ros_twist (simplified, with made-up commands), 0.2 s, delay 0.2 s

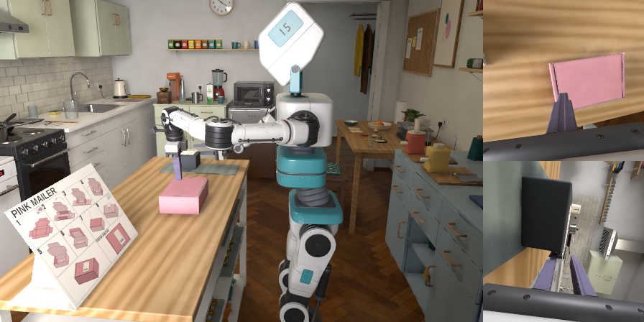R 595 -594 86, 99 -13 -9, 9 -1 100, 30. L 524 114 157, 0 -21 -98, 1 -98 21, 0. Base. Camera 163 1542 640, 8 -96 -28, -100 -8 0

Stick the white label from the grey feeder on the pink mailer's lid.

right_twist: {linear: {x: 0.002, y: 0.000, z: -0.001}, angular: {x: 0.00, y: 0.00, z: 0.00}}
right_gripper: {position: 0.000}
left_twist: {linear: {x: 0.000, y: 0.000, z: 0.000}, angular: {x: 0.00, y: 0.00, z: 0.00}}
left_gripper: {position: 0.000}
cmd_vel: {linear: {x: 0.000, y: 0.000}, angular: {z: 0.00}}
